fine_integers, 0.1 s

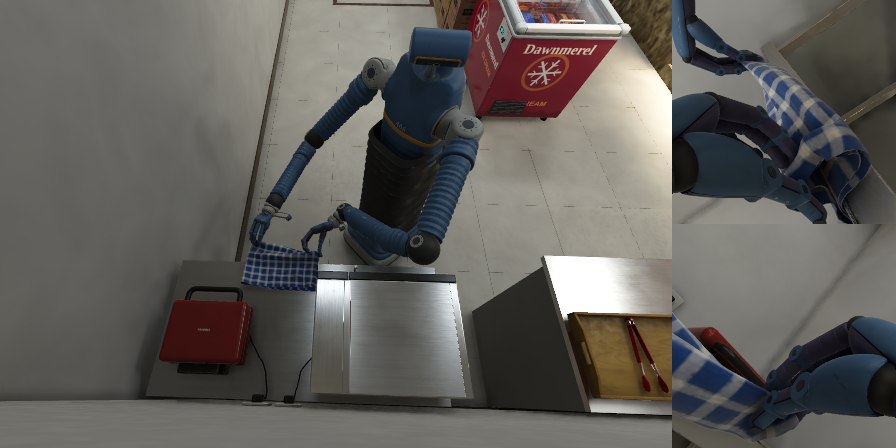R 886 -78 927, 78 50 -38, 30 23 92, 1, tips 16 28 145, 22 45 143, 5 43 143, -11 42 138. L 710 127 921, 76 61 -21, -63 78 -3, 44, tips 15 -13 145, 23 -72 142, 6 -73 141, -11 -70 137. Camera 1007 640 2267, -30 -37 -88, -77 64 0
88634,-7792,92686,10435,19743,13044,149,1551,2758,14466,2234,4489,14267,468,4325,14329,-1051,4201,13785,71032,12681,92106,-6244,16989,4626,4444,1534,-1328,14519,2254,-7242,14155,581,-7303,14141,-1085,-7005,13706

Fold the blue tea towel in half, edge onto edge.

88632,-7838,92723,10436,19735,13043,0,1729,6007,14061,1819,2679,13307,513,3306,13670,-1039,4213,13705,69378,13217,92244,-6264,16981,4650,5364,1534,-628,14419,2254,-7642,14255,581,-7603,14241,-1085,-7705,13706
